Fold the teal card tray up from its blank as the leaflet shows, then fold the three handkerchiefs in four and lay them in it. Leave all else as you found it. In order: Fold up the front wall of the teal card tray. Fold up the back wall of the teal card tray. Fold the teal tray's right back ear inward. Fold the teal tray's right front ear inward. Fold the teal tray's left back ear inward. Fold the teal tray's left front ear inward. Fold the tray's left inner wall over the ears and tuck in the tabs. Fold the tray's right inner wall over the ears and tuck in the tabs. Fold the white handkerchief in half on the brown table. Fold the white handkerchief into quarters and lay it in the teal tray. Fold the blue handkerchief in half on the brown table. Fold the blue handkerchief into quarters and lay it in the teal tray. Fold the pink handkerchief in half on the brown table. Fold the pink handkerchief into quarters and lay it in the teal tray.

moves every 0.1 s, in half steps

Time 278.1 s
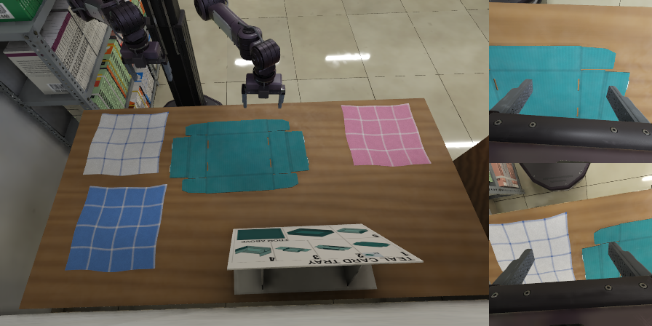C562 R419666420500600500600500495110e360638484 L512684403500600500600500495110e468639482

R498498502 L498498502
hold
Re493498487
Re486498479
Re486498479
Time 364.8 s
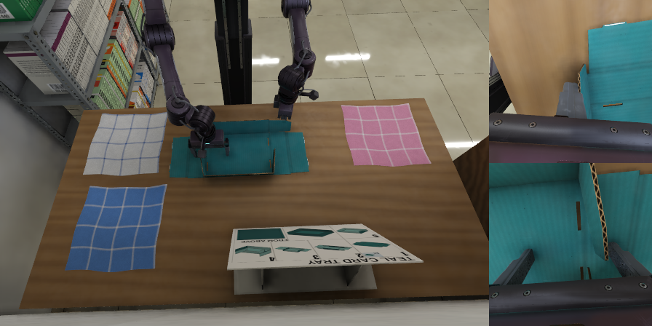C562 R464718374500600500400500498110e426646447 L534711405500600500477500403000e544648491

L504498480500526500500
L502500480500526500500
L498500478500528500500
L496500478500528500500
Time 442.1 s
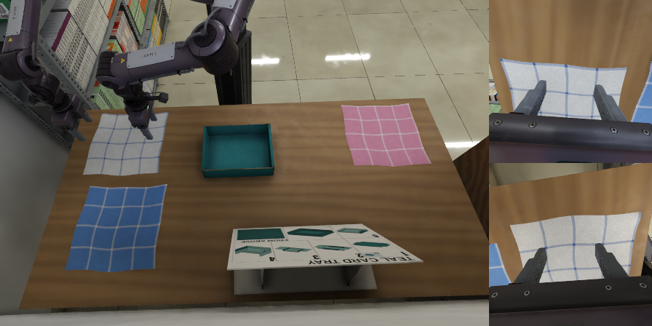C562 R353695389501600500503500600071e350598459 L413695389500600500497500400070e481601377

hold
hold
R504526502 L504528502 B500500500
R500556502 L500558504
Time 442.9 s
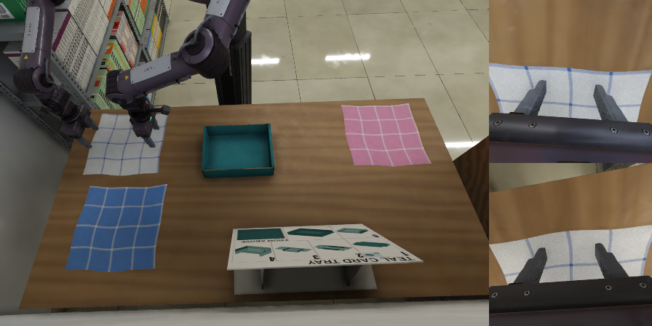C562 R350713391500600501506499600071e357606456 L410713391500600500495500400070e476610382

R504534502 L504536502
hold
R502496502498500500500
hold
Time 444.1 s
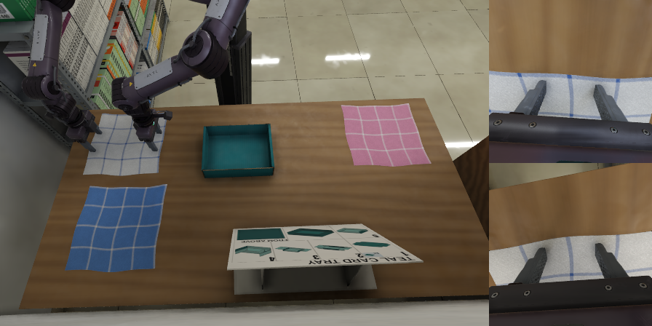C562 R350718391500600500506500600071e360609454 L410718391500600500494500400070e475612385

R504498502 L502502502
R504498502500500500492 L502502502500500502490
L502502502500500502490
L504502502500500500490
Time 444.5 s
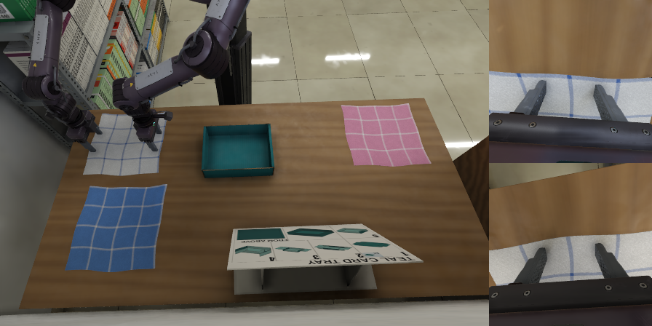C562 R350718391500600500506500600071e360609454 L410718391499600500494500400065e475612385

hold
L504504500500500500503
hold
R502498502500500500493 L504504502500500500495
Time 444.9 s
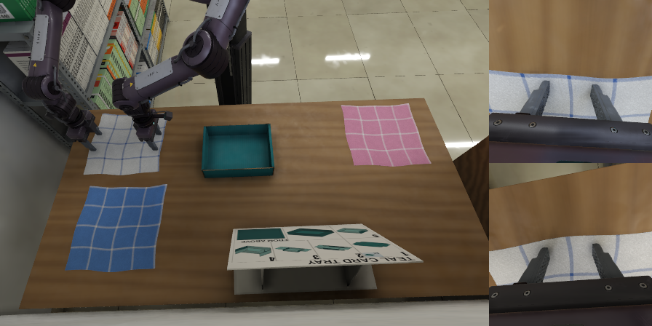C562 R350718391500600500506500600063e360609454 L410718391500600500494500400060e475612385

hold
L504502502500500500495
R502500502
L504504500
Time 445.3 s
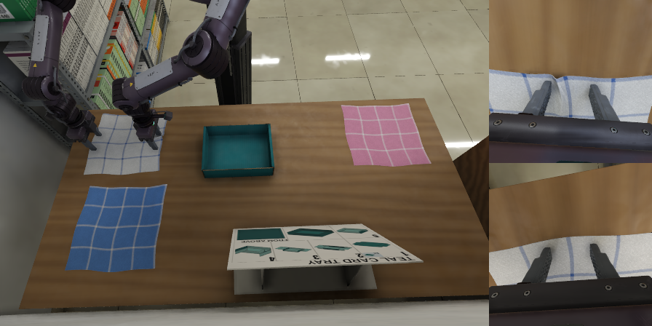C562 R350718391500600500506500600056e360609454 L410718391500600500494500400055e475612385

hold
R502498504500500500490 L504502502500500500492
R502500504500500500493
L504504502
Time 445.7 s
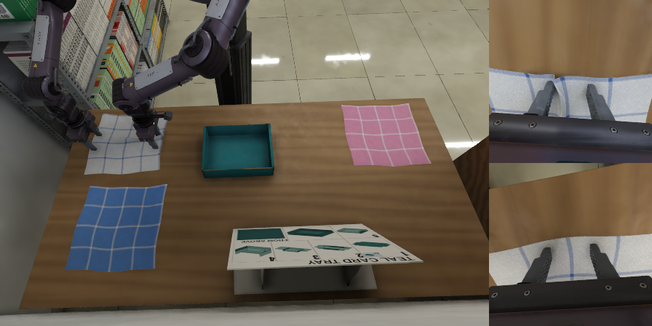C562 R350719391500600500506500600056e360609454 L410718391500600500494500400047e475612385

R502498502500500502490
hold
R504500502500500500490
hold
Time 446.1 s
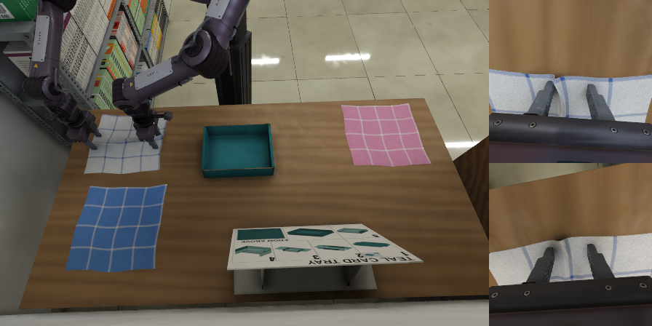C562 R350719391499600500506500600041e361609454 L410718391500600500494500400047e475612385

R502500504500500500508
hold
hold
R502498504
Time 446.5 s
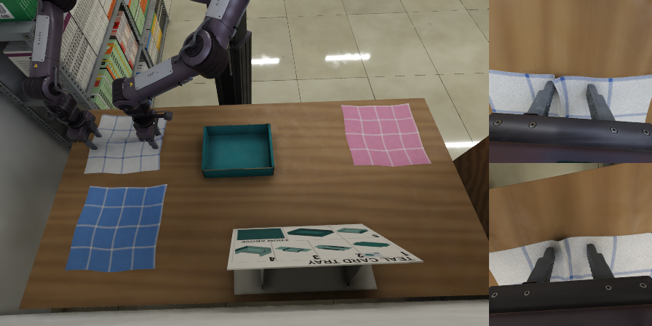C562 R350719391499600500506500600049e360609454 L410718391500600500494500400047e475612385

hold
R502500502500500500490 L504504502500500500493
R502500502500500500490
R502500502500500500490
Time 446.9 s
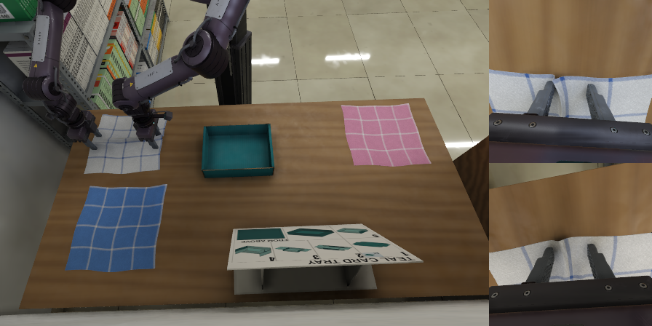C562 R350719391500600500506500600049e361609454 L410718391500600500494500400047e475612385

L504502502500500500504
L504504500
R502500504500500500503
R502498504500500500495 L504504500500500500492
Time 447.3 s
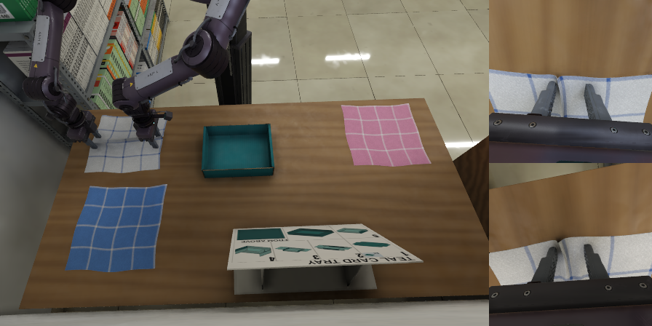C562 R350719391500600500506500600042e361609453 L410718391500600500494500400041e475612385

hold
R502500502
hold
L504502502
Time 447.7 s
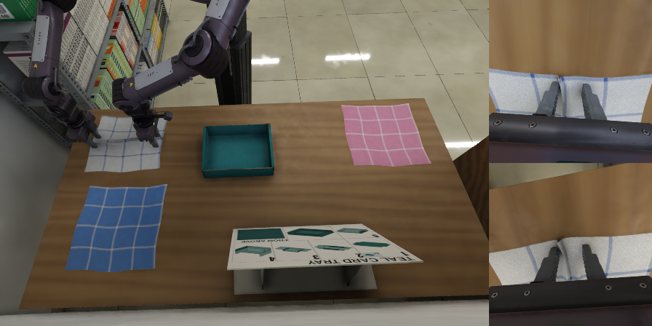C562 R350719391500600500506500600034e361609454 L410718391500600500494500400033e475612385

hold
R504500502500500500492 L504504502500500500493
hold
R502498504
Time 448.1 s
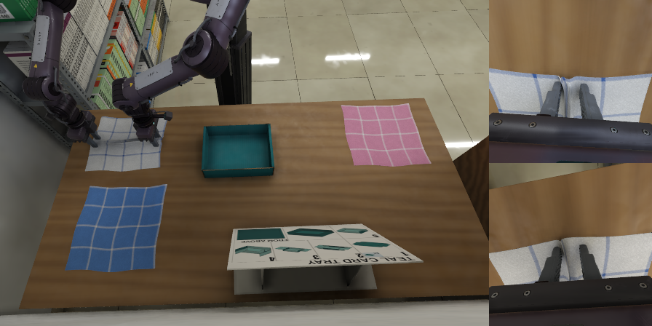C562 R350719391500600500506500600026e361609453 L410718391500600500494500400026e475612385

hold
R502500502500500500493 L504504502500500500493
hold
hold
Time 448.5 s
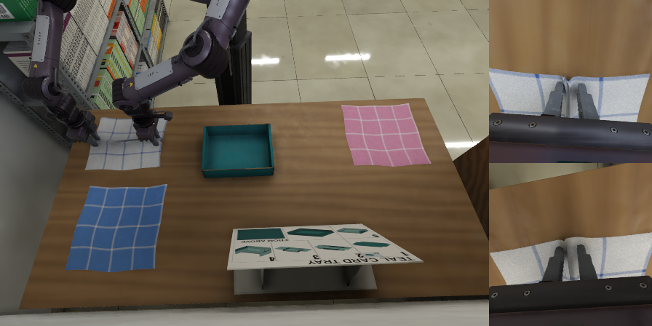C562 R350719391500600500506500600019e361609453 L410718391500600500494500400020e475612385

hold
R504498504500500500493 L504506502500500500493
hold
R502500502 L504504502
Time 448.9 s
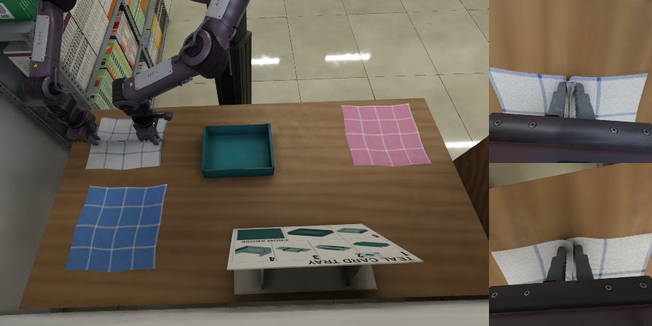C562 R351718391500600500506500600012e360609454 L410718391500600500494500400013e475612385

hold
R502500502500500500495 L504504502500500500495
hold
R502500504500500500503
hold
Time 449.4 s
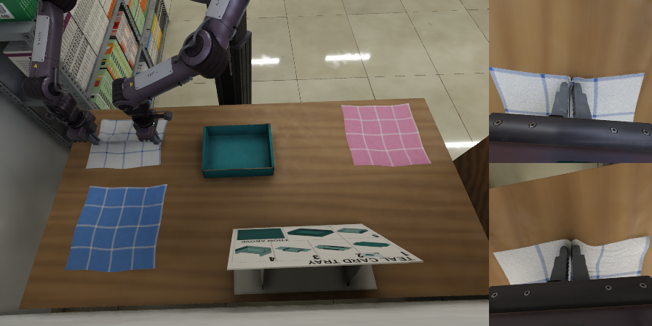C562 R351719391500600500506500600006e361609453 L410718391500600500494500400007e475612385

R502498502500500500495 L504504502500500500495
hold
R502500502
hold
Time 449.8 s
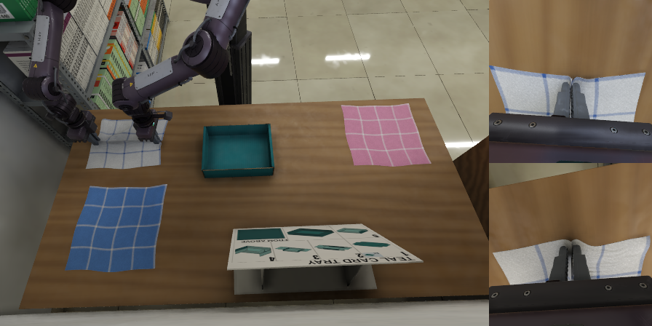C562 R351719391500600500506500600007e361609453 L410718391500600500494500400002e475612385

hold
hold
hold
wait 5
R500484504500494502500 L506490499500494500500
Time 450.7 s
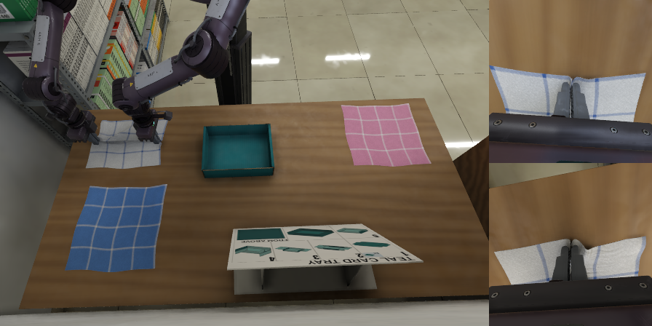C562 R351718391500600500505500600002e361609453 L410718391500600500495500400002e475612385

R500470504500488502500 L506476499500490500500
R502460502 L502464502
R502456502 L502458504500498498500
R502456504 L504458502
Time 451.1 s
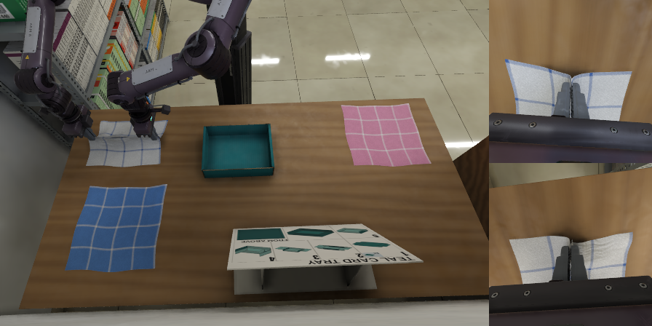C562 R351710391499600500501500600002e356605456 L410711391500600500499500400002e476610382

R502458502 L504458502
R502460502 L504460500
R502460502 L504462502
R502462502 L502464502
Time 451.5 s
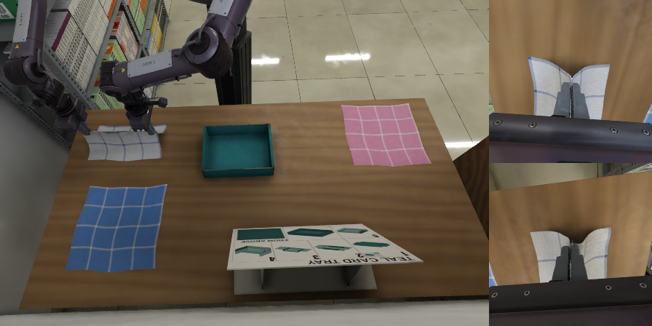C562 R350701391499600500501500600002e352601459 L410702391500600500499500400002e478607380

R504464502 L504464500
R504464502500502500500 L506466495500502500500
R508466501500506500500 L509468489500506500500e501470486
R513470505500510500500 L514470483500510500500e500458482
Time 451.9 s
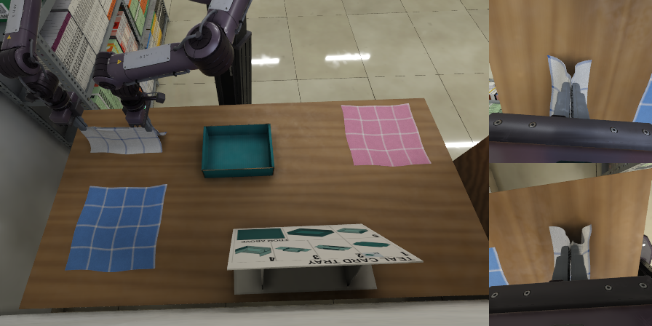C562 R351694391500600500504500600002e350598460 L411695389500600500496500400002e479602377

R516472504500514500500 L516472474500514500500e508464483
R520474504500518500500 L519474468500518500500
R524476504500520500500 L523478462500520500500
R528478503500522500500e499490494 L522480460502522500500
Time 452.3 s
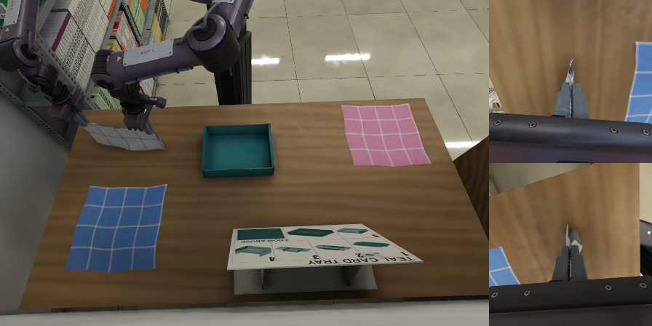C562 R356689392500600500518500598002e348597462 L414690381500600500482500402002e483596373

R531482505500524500500e499484490 L522482456500524500500
R533484505500524500500e501484488 L520486456500524500500
R533488505500524500500e504486484 L518488456500524500500
R533492505500522500500e507494485 L518490458500524500500
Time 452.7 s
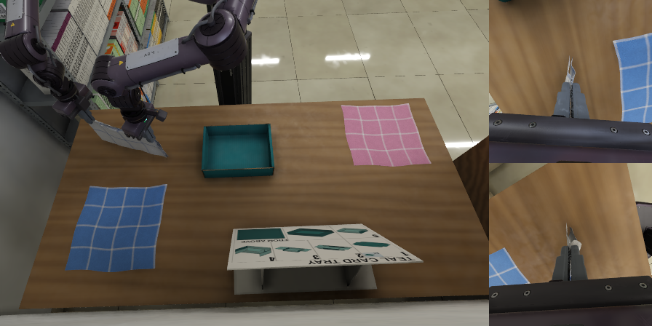C562 R363686393500600500536500593002e347594461 L418687371500600500464500407002e487592371

R530492503500520500500e507494485 L517492462498522500500
R528496503500520500500e507494485 L513496469498518500500
R524498502500516500500e507494487 L512498473500516498500
R518498504500512500500 L508498479500512500500
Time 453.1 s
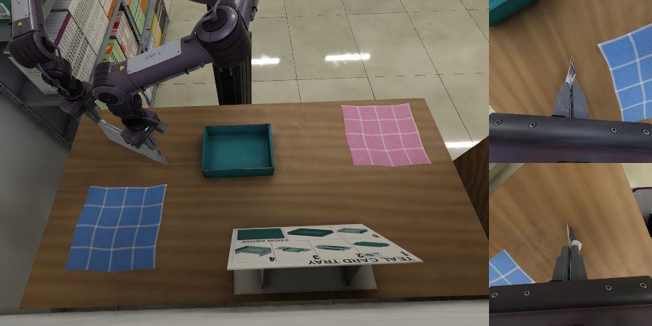C562 R368686393500600500547500588002e348592460 L420686365500600500453500412002e488589370

R512498503500508500500 L505498487500508500500
R508498503 L505498493
hold
hold
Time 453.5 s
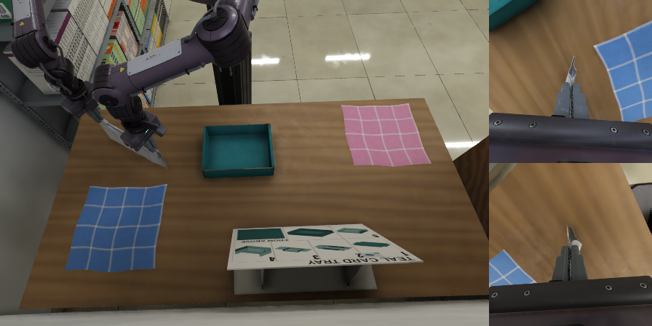C562 R369685393500600500550500587002e348592459 L421686362500600500450500414002e489589370

L502500502
hold
hold
hold
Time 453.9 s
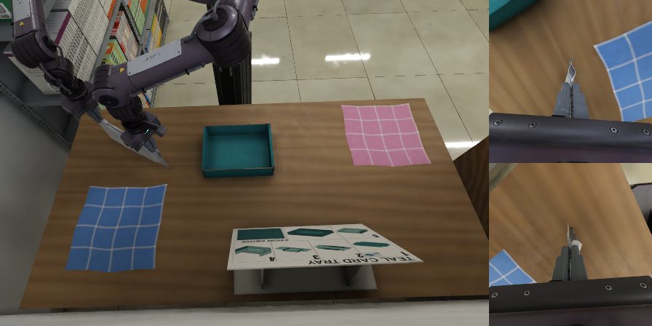C562 R369685393500600500550500587002e348592459 L421686362500600500450500414002e489589370

R500500502500502502500
hold
R502498502500500500500
hold
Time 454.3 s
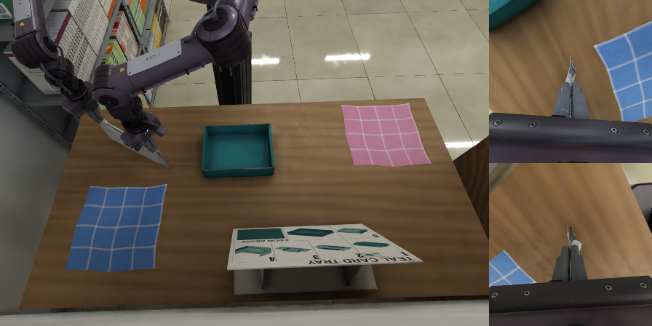C562 R369686393500600500550500586002e348593459 L421686362500600500450500414002e489589370

hold
hold
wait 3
R505504508500502500500 L505500508498502500500
R509510515 L507504515
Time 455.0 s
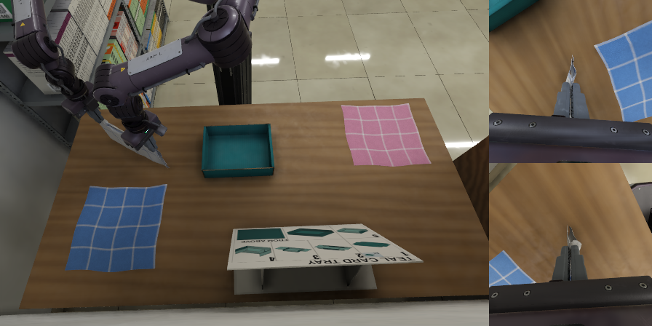C562 R370686393500600500551500586002e348593459 L421687363500600500449500414002e489589370

R512512521 L512508521
R514510525 L514508525
R517510527 L517510527498500500500
R517512527496500502500 L517514527496500502500
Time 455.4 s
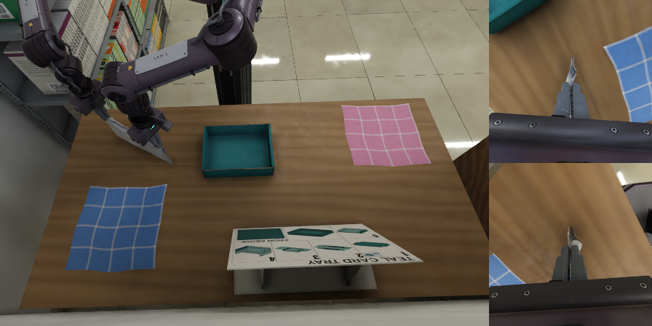C562 R373689398499600500551501586002e347594462 L424689368500600499449499414002e492591369

R517514527494500505500 L517516527494502505500
R515516527492500505500 L514514525492500505500
R514516525490502505500 L514514525490500505500
R514516525488502505500 L514516525489500507500
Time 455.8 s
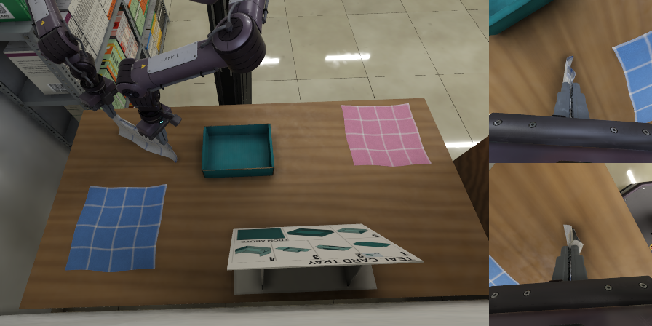C562 R376693404496600493552508585002e345597468 L427693374496600492449491414002e496593369

R514516523489500507500 L514518525489500507500
R514518523487500507500 L514518523487500507500
R514520523485500507500 L514518523487500507500
R512520523485500509500 L514520523485500509500e510508501
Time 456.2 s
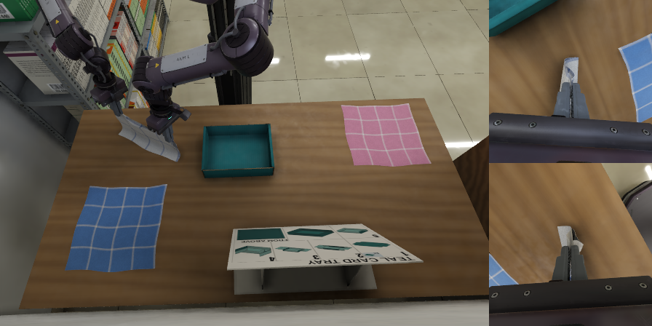C562 R379697409490598483551520584002e343599474 L430697379490598482450480416002e500596369

R512520521485500509500 L514520521485502509500e508510503
R512522521485500509500 L514520519485502509500e509514505
R512522521485500509500 L514522519485500509500
R512522519485498507500 L512522519485500509500
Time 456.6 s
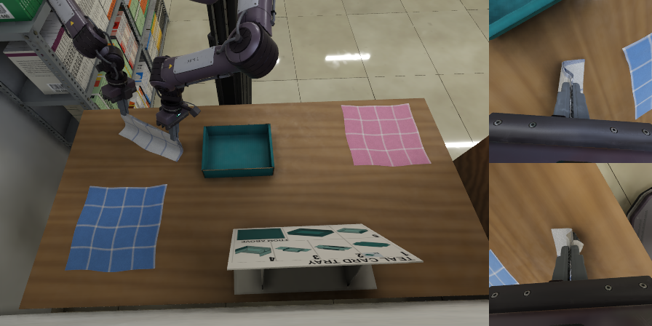C562 R381702413483594472549533581002e343602479 L432702383483594471452467419002e503598370

R512522517485500507500 L512524519485500507500
R510522517485500507500 L512524519487500507500
R510524517487500507500 L510524517489500507500
R510524517489500507500e504504496 L509524515489500507500
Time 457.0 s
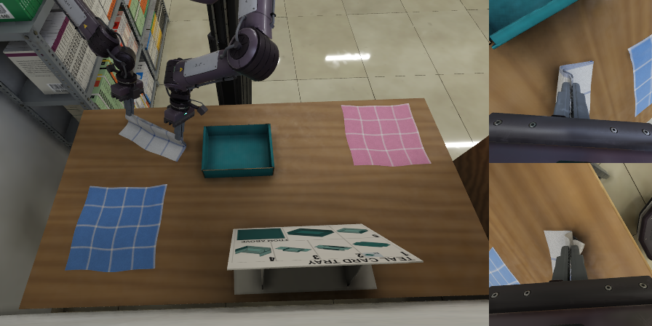C562 R383708416478590463547544577002e343604483 L434708386478590462454456423002e503602371

R509524515491500507500 L509524513489500507500
R509524511492500505500 L509524513490500505500
R509524511494500503500 L507522511494500503500
R505520512494500503500 L505520510496500502500
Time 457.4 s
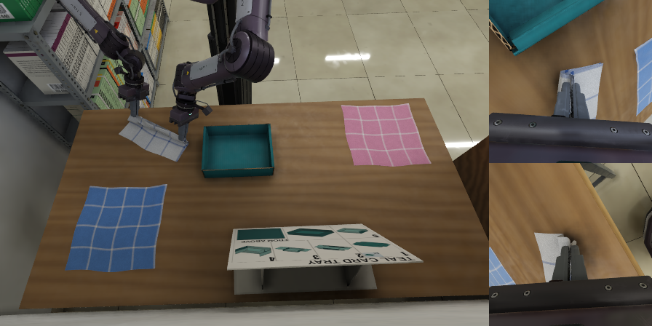C562 R385713419475587458545549575002e344605481 L436713389475587457455450425002e501605373

R505514510 L505516508
R505510506 L505510508
L502504504
hold
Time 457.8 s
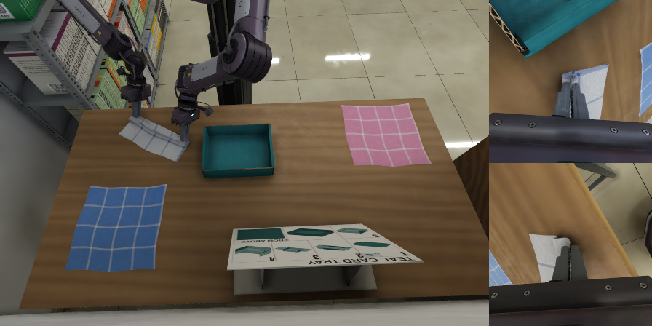C562 R386715420475587457545550574002e345606480 L436715390475587457456450426002e500606373

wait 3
R500498502
L500498502
R500500502
hold
hold
R500498502
R502498504500500502510 L502500504500500500510
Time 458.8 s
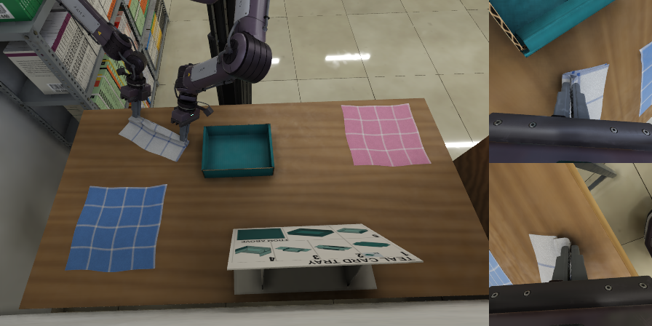C562 R385715420475587457545550574002e344606480 L436715390475587457456450426002e500606373

R503498508500500502508 L505498506500500500508
R505496510500500500516 L507496507498500500516
R505494510 L507494509
R507494511500500500518 L507496511500500500513
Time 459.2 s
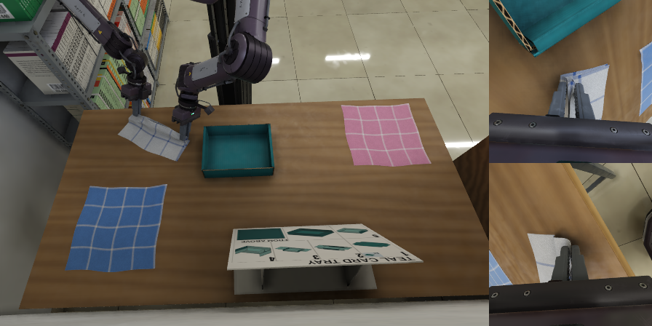C562 R386715421474587457545550574003e344606481 L437715391475586456456450426012e500607374

R509496513 L507496513
R512496517 L510494517
R514494523 L514494523e498498498
R514490525502500500500 L514492525502500500500
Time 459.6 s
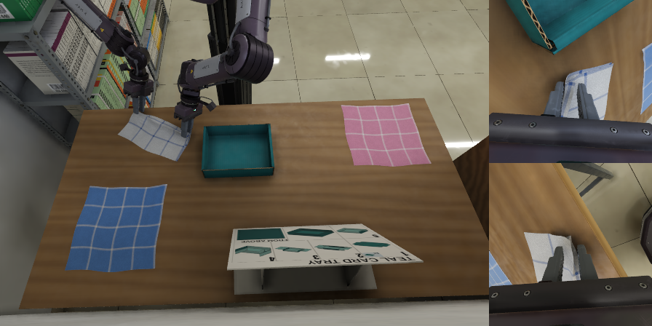C562 R388714425474587457545550574020e344606481 L439714395475587457456450426020e500607374

R514486525504500498500 L514486523504500498500
R516480521509500493510 L514478523511500493511
R514470517517500488500 L510468517519500490500
R507458507523500486520e497502528 L507460507523500488521
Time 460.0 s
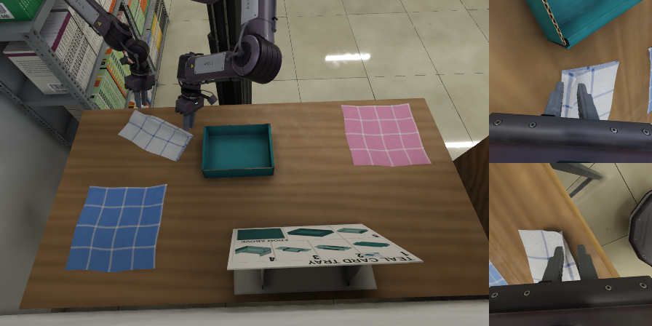C562 R391709429479591464547542578020e343606488 L442709399479591464453459422024e507608374

R498454498527500485500 L500454498525500486500
R493458495525500488500 L497458492523500486500
R496474496515500493500 L499476494513500491500
hold
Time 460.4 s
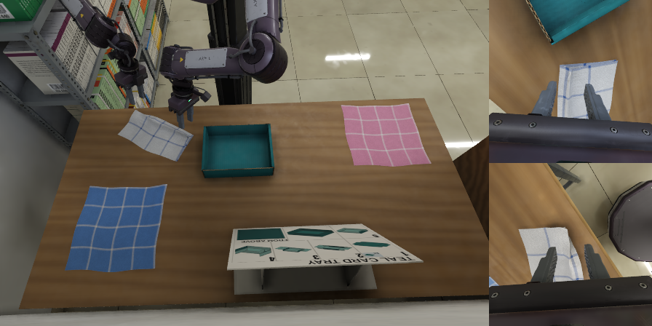C562 R390701428488597479550524583040e342605487 L441701398488597479450475417041e509607373

hold
hold
hold
hold
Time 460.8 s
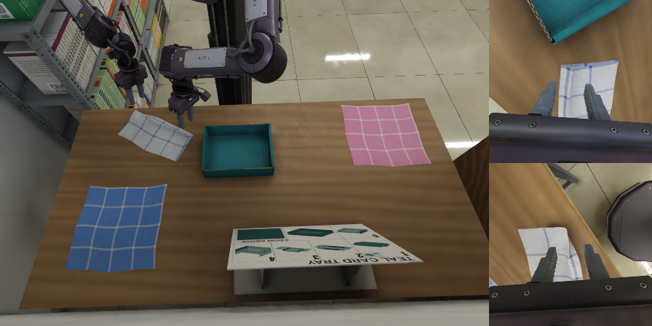C562 R390701429488597479550524583040e342605487 L441701399488597479450475417041e508607373

R500500500
hold
R500498498500498502500 L500498504500498500500
R499498488502490502500 L501498508502490502500
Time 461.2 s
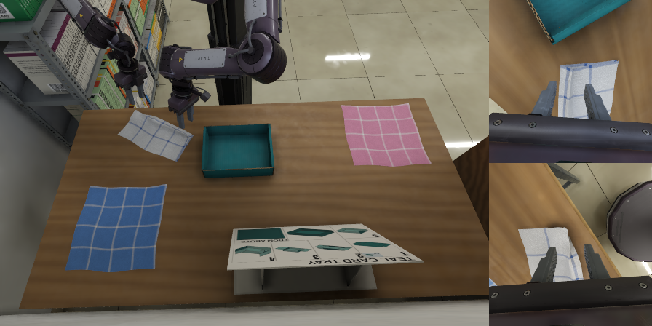C562 R390701428488597479549524584040e343605487 L441701399488597479451476417041e508607373

R496498476502482500504 L501498514502482504503
R495498466504474500500 L500498520502474504500
R494498458504468502506 L496500524504468504505
R496500456506466501500 L494500525505468506500
